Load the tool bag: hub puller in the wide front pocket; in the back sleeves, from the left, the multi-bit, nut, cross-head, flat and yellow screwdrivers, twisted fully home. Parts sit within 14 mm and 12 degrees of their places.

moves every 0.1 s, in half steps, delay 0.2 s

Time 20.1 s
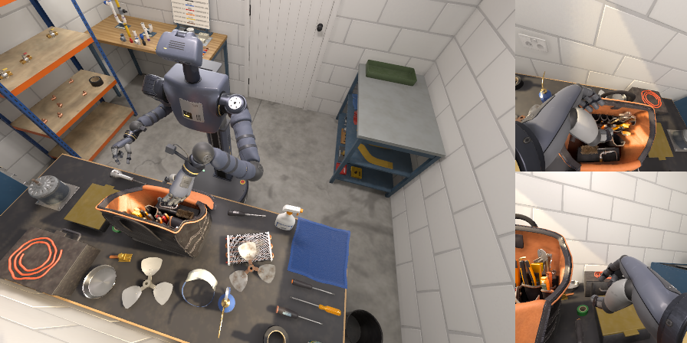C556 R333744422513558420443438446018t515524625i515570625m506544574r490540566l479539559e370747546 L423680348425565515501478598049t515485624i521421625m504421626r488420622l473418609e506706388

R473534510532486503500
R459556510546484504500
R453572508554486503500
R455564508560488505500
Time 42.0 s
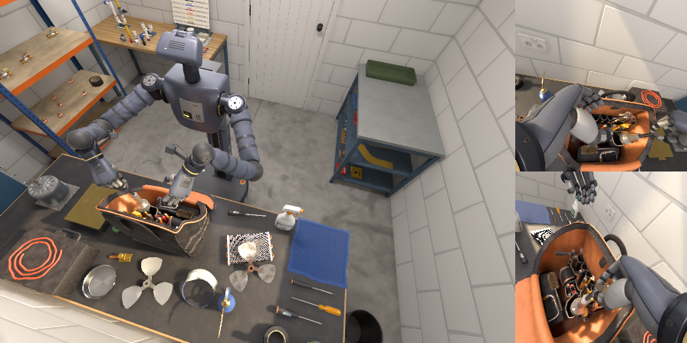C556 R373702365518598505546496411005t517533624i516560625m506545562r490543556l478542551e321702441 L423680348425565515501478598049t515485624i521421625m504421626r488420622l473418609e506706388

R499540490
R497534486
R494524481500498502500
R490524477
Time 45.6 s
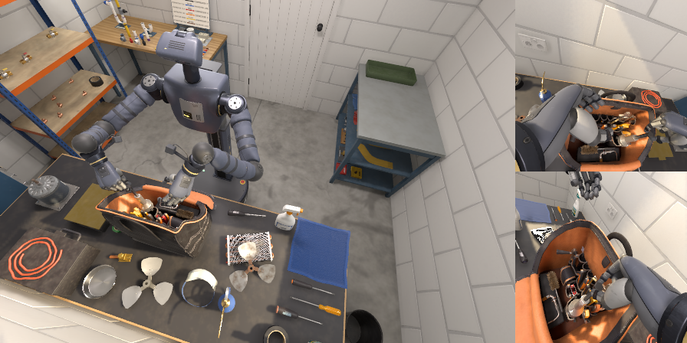C556 R375706365517598505547496412004t520534624i515561626m507545562r490543556l478542551e322704441 L423680348425565515501478598049t515485624i521421625m504421626r488420622l473418609e506706388

R500500500500506500500
R502502502500506500500t502530486i506469485
R500502502500508500500
R500500500500510500500
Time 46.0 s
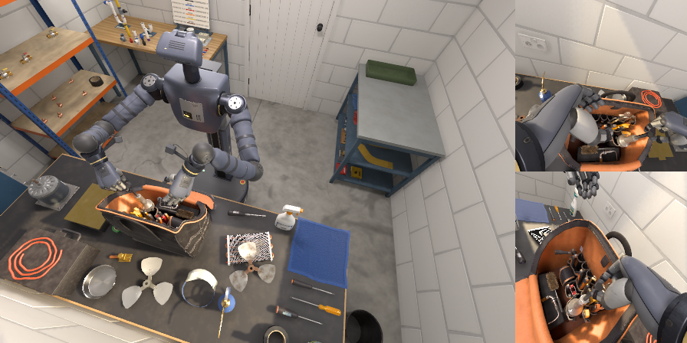C556 R375706365517598504544496410004t520534624i515561626m507545562r490543556l478542551e321704441 L423680348425565515501478598049t515485624i521421625m504421626r488420622l473418609e506706388

R500500500500512500500
R500502500500514500500
R500504500500514500500
R500504500500512500500
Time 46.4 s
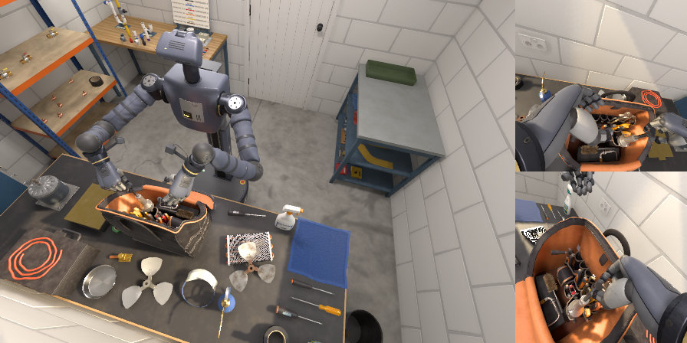C556 R374708364518598503537496407004t521534624i515561626m507545562r490543556l478542551e321705442 L423680348425565515501478598049t515485624i521421625m504421626r488420622l473418609e506706388

R498504500500512500500
R498508500500512500500
R498510498500510500500
R500512496500508502500
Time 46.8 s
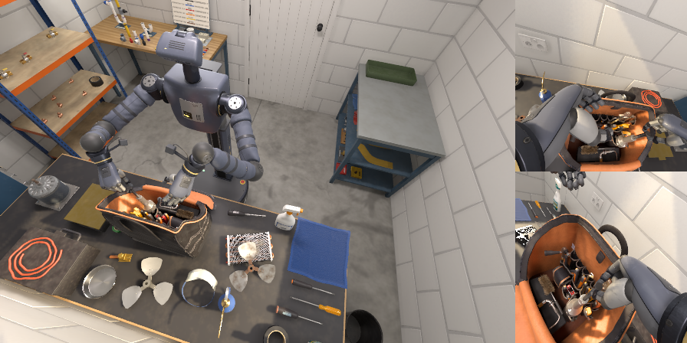C556 R374709364518598501527496404004t522534624i515561626m507545562r490543556l478542551e321706443 L423680348425565515501478598049t515485624i521421625m504421626r488420622l473418609e506706388

R500514496500506502500
R503514494500504500500
R503514494
R505512494t502531485
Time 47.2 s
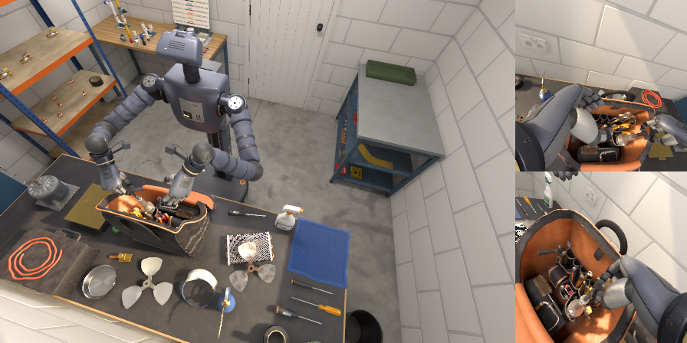C556 R374713363518598500522496403004t522534624i515561626m507545562r490543556l478542551e321708443 L423680348425565515501478598049t515485624i521421625m504421626r488420622l473418609e506706388

R505510494
R505506494
R506504495
hold
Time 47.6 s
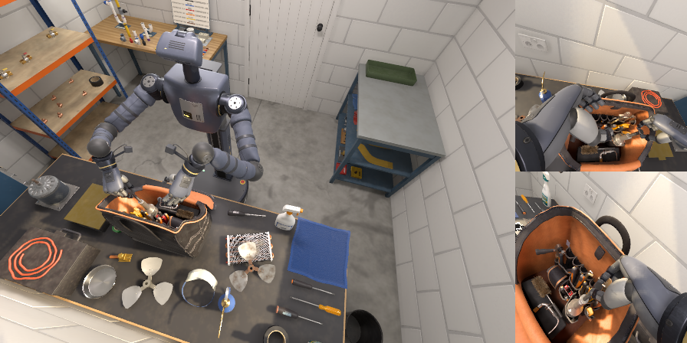C556 R375716361518598500521496402003t523535624i515561626m507545562r490543556l478542551e322709443 L423680348425565515501478598049t515485624i521421625m504421626r488420622l473418609e506706388

R502498498t499530486
hold
hold
hold
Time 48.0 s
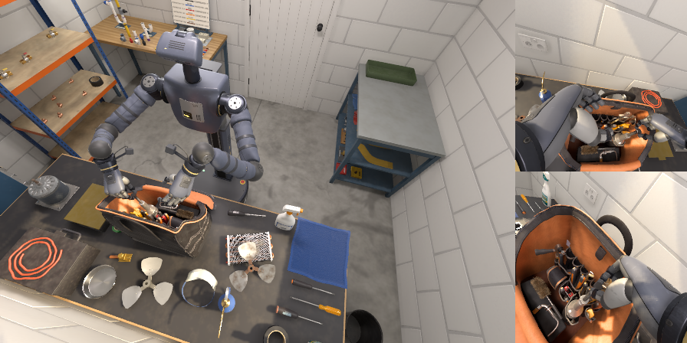C556 R376717360518598500521496402003t524535624i515561626m507545562r490543556l478542551e323710442 L423680348425565515501478598049t515485624i521421625m504421626r488420622l473418609e506706388

R500506502
R502518502
R502522504
R502518504
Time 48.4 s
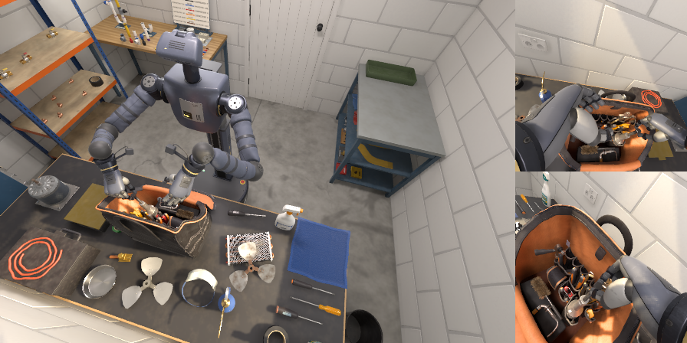C556 R376718360518598500521496402003t524535624i515561626m507545562r490543556l478542551e323711443 L423680348425565515501478598049t515485624i521421625m504421626r488420622l473418609e506706388

R500510504
hold
hold
hold
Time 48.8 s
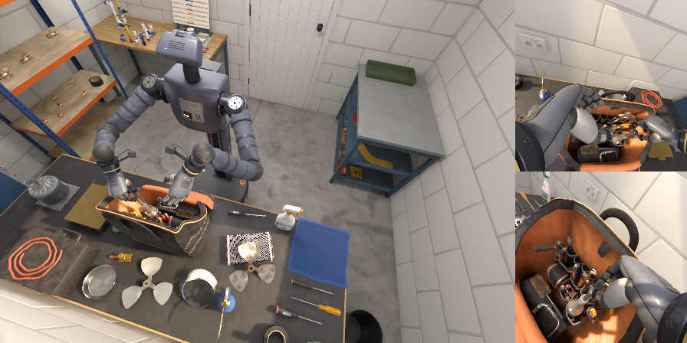C556 R376722361518598500521496402003t524535624i515561626m507545562r490543556l478542551e322713444 L423680348425565515501478598049t515485624i521421625m504421626r488420622l473418609e506706388

R500496518
R499500532
R497508530
R496518518
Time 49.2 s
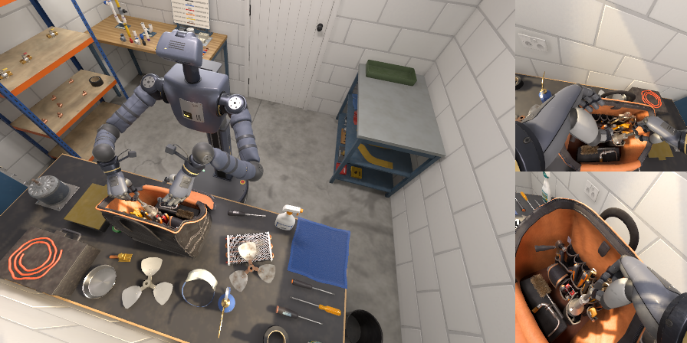C556 R376722363518598499521496402003t524535624i515561626m507545562r490543556l478542551e321713446 L423680347425565515501478598049t515485624i521421625m504421626r488420622l473418609e506706388

R499524508
R500524502
R500514502
hold
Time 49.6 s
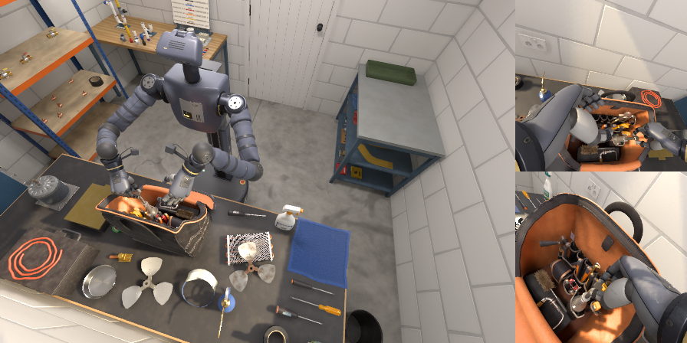C556 R375727366518598499521495402003t523534624i516560626m507545562r490543556l478542551e320716450 L423680348425565515501478598049t515485624i521421625m504421626r488420622l473418609e506706388

R502496502
hold
hold
hold
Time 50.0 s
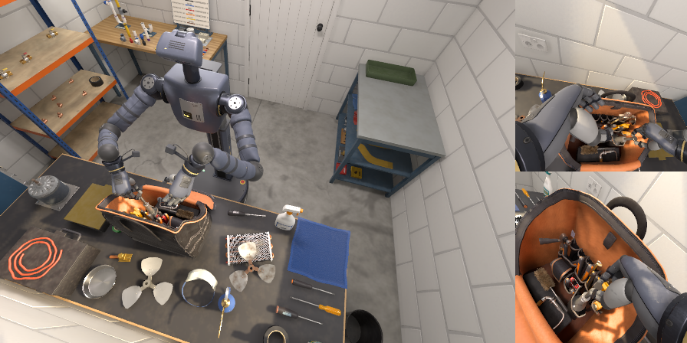C556 R375729366518598499521496402003t523534624i516560626m507545562r490543556l478542551e320717450 L423680348425565515501478598049t515485624i521421625m504421626r488420622l473418609e506706388

Rt498531485i506470486
hold
hold
hold
R502522498
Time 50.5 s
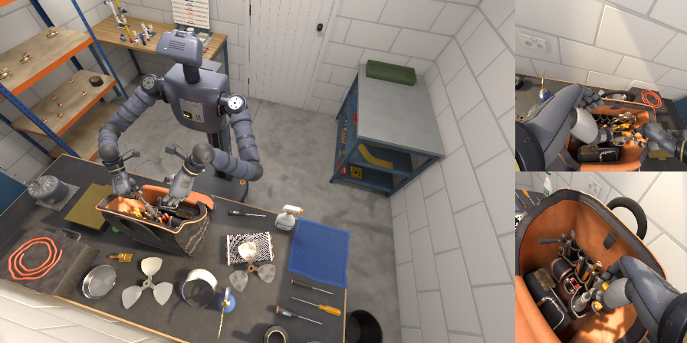C556 R375729366518598499521496402004t523534624i515560626m507545562r490543556l478542551e320717450 L423680347425565515501478598049t515485624i521421625m504421626r488420622l473418609e506706388

R503550494
R501564494
R503562494e503520514
R505556494
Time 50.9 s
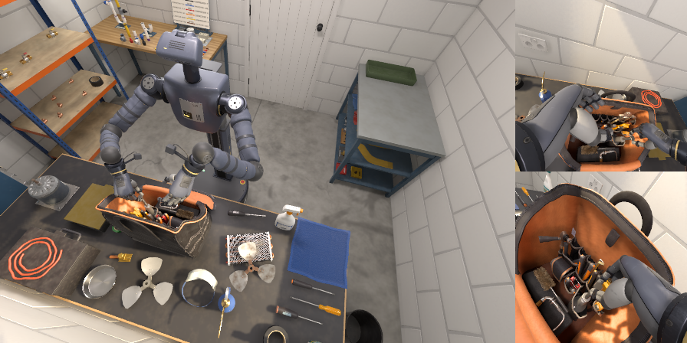C556 R376736365518598499521496402003t523534624i515560626m507545562r490543556l478542551e321721452 L423680348425565515501478598049t515485624i521421625m504421626r488420622l473418609e506706388

R504544496
R504524500
hold
hold
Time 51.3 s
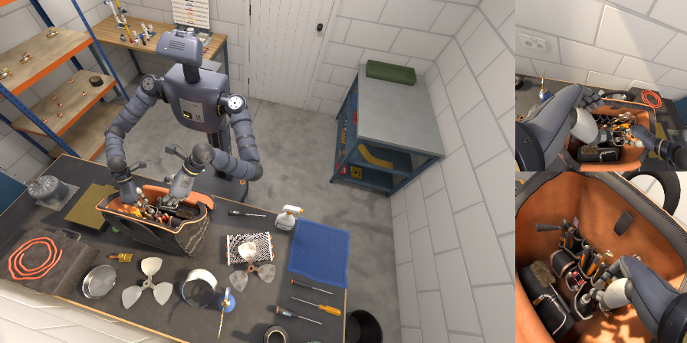C556 R376748364518598500521496402003t522534624i515560626m507545562r490543556l478542551e322724454 L423680348425565515501478598049t515485624i521421625m504421626r488420622l473418609e506706388

hold
R500498500t500516494i503484494
Rt501500500i500499500
Rt500499500i500501500
Rt500498500i500503500
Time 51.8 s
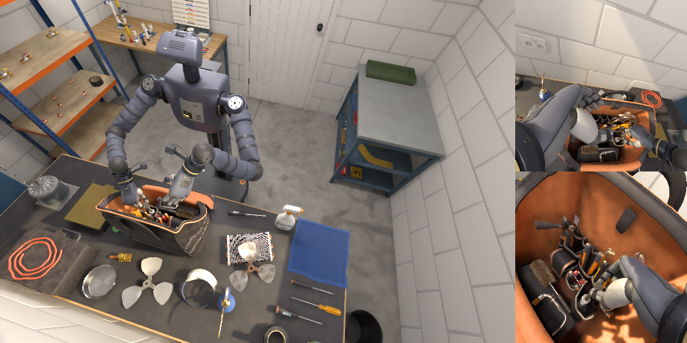C556 R376748363518598500521496402005t523533624i515561626m507545562r490543556l478542551e322724454 L423680348425565515501478598049t515485624i521421625m504421626r488420622l473418609e506706388

Rt499497499i499503499
Rt497495500i499504499m500500502r500499502l500499501
Rt495496500m500499507r500500504l501497503
Rt495498501i500502500m500499505r500499504l500499504
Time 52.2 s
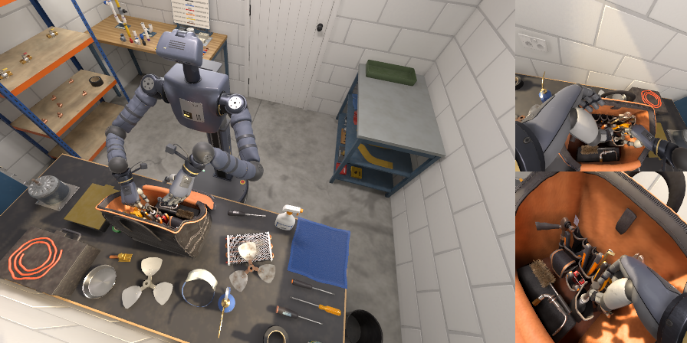C556 R376748364518598500521496402011t522530624i515566625m507545563r490543557l478542551e322724453 L423680348425565515501478598049t515485624i521421625m504421626r488420622l473418609e506706388

R500486502t496497501i501502500m500499507r500497504l500499503
R500458502t497498500m500500505r500498504l500501504
R497430506t498491500i500508500m500500505r500498503l501499504
R493410511t499488500i500510500r500500502l501499504
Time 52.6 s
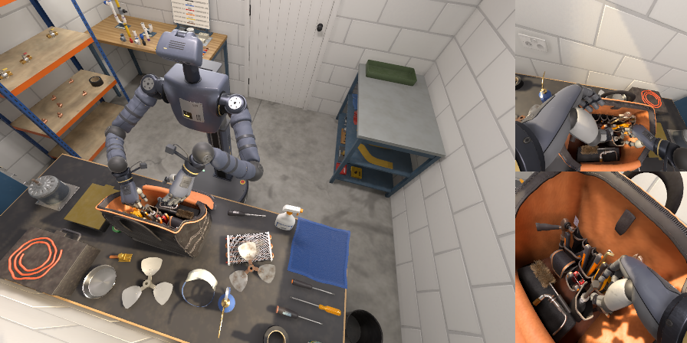C556 R376744364518598500521496402016t516526625i515570625m507543571r490540562l478540556e322722452 L423680348425565515501478598049t515485624i521421625m504421626r488420622l473418609e506706388

R491412515m500500502r500500502
R490426517i500503500
R493452513r500501502
R497478506
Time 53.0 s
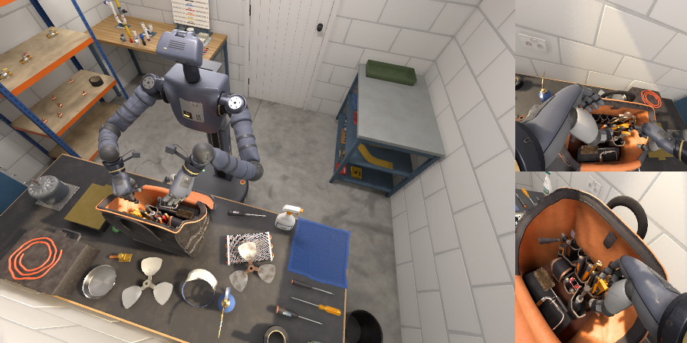C556 R375726367518598500521496402032t515515625i515579625m507543574r490540565l479539559e319715450 L423680348425565515501478598049t515485624i521421625m504421626r488420622l473418609e506706388

hold
hold
hold
hold
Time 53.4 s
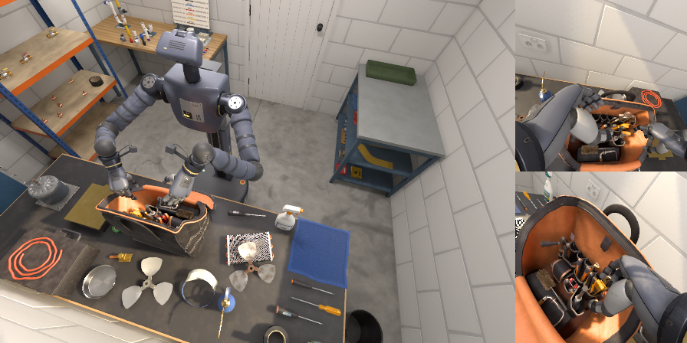C556 R374723367518598500521496402032t515514625i515579625m507543574r490540566l479539560e319714449 L423680348425565515501478598049t515485624i521421625m504421626r488420622l473418609e506706388

hold
R500502500
hold
hold
R500500500
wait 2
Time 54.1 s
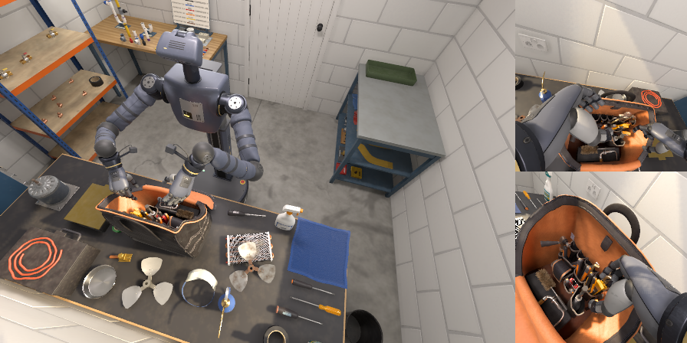C556 R374724367518598500521496402032t515514625i515579625m507543574r490540566l479539560e319714449 L423680348425565515501478598049t515485624i521421625m504421626r488420622l473418609e506706388

R500500500t500497500i501504500m499500504
Rt500490501i503513501m499502521
Rt500481500i505520500m498522542
Rt500479498i506518499m500555543
Rt500484498i505510499m501553527
Ri503507498m502539507
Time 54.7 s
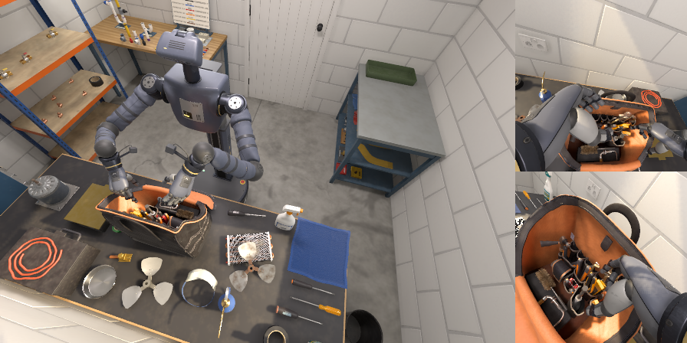C556 R374724367518598500521496402072t515496625i520599626m504566618r490540566l479539560e319714449 L423680348425565515501478598049t515485624i521421625m504421626r488420622l473418609e506706388

Rm501517500
Ri501502499
hold
R498494500500502498500t500508502i501498500m500496500
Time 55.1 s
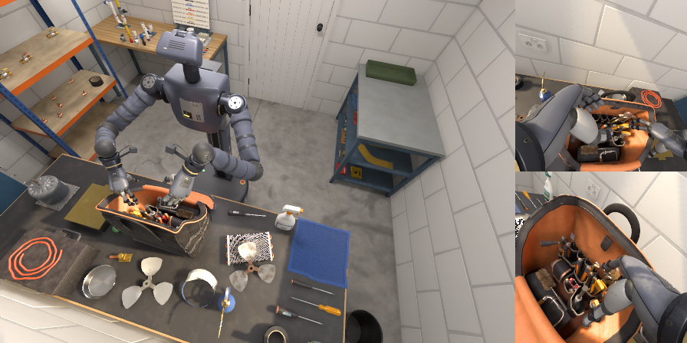C556 R374724367518598500521496402096t515488623i523602625m506606625r490540566l479539560e319714449 L423680348425565515501478598049t515485624i521421625m504421626r488420622l473418609e506706388

R488472503498508496500t500517502i500491500m500488500
R475444506499514492500t500516501m500488500
R463416507499522484500t500511500i500494499m500488500
R455398510500530480500t500510500i500493499m500488500
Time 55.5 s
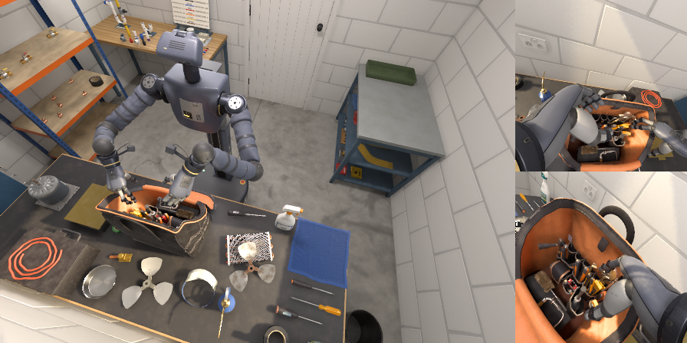C556 R372717368521598498516495401077t515503625i523593626m506596625r490540566l479539560e318712450 L423680348425565515501478598049t515485624i521421625m504421626r488420622l473418609e506706388

R451392512498534478500t500511500i500490500m500488500
R451392512498536476500t500505500i500490500m500489500
R447394513498536474500t500503500i500495500m500495500
R440398515498536474500t500502500i500496500m500496500e479458510
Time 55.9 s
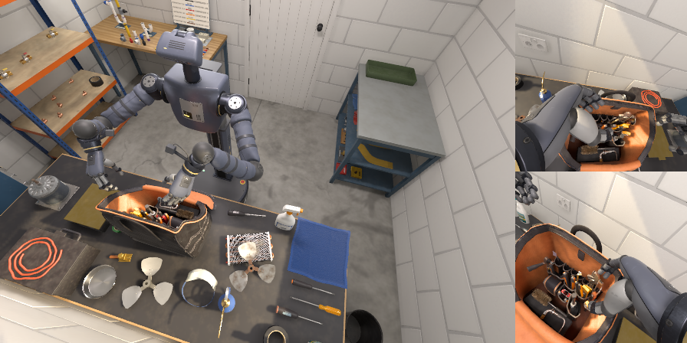C556 R362694370536593490490493401053t515514625i523583626m506581626r490540566l479539560e314704450 L423680348425565515501478598049t515485624i521421625m504421626r488420622l473418609e506706388

R432404518496538472500i500496500e476460518
R424414521495536469500t500502499i500498499m500497499r500500499
R409438528490532471500t500511498i500494499m500494498r500500497l500501498
R397466535490528475500t500501500i500499500m501500500r500499500l501500500
